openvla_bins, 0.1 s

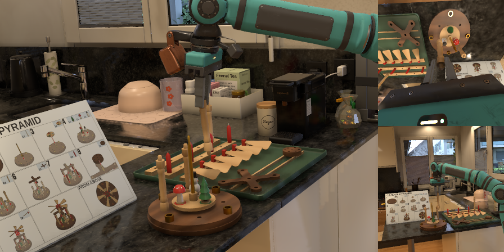R 31 -60 1351, -5 95 31, -42 26 -87, 19. Camera 1469, -8 -97 -25

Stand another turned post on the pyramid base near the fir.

125 137 112 129 123 131 0
